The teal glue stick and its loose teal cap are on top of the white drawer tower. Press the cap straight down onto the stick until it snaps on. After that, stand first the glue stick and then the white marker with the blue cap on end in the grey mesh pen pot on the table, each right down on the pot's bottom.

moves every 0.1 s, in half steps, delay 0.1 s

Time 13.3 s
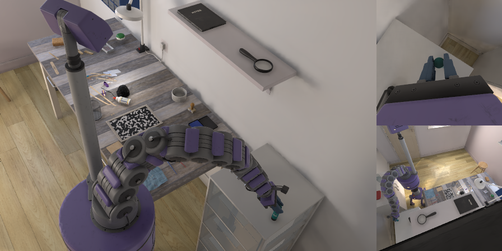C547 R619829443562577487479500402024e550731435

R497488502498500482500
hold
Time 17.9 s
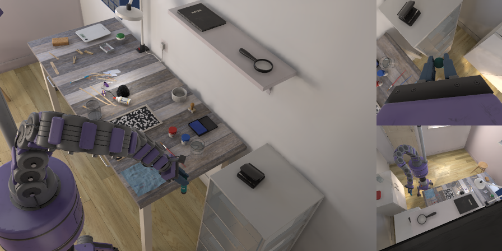C547 R515806461564577500500500400024e453710432

B457557500
B456557500
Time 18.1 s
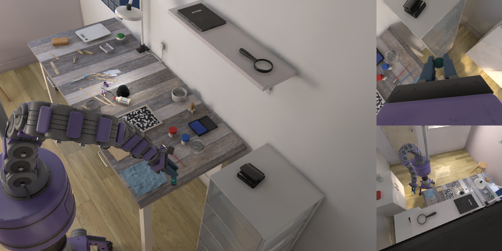C547 R503806471564577500500500400024e442710442

B456558499
B455559499
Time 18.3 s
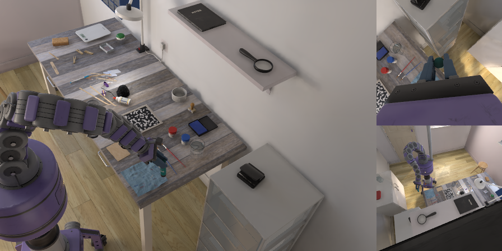C547 R492806482564577500500500400024e431710453

B454560500
B455559500
